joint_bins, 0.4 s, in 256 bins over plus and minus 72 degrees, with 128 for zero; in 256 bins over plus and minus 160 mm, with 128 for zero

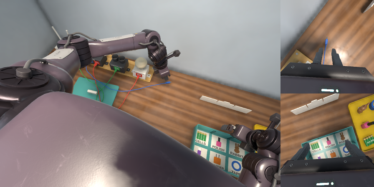R joints -16 -2 2 126 -1 -89 -2, 426 -230 168, 34 0 -94, 0 -100 0, 110. L joints 50 40 -65 77 -59 -22 68, 570 178 95, 25 -23 -94, -67 -74 0, 27. Torso joints 795. Base. Head 34 62. Camera 108 37 747, 39 27 -88, 56 -83 0

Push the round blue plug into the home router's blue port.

128 128 128 128 128 128 128 255 129 115 124 109 136 130 117 62 128 128 128 128 128 128
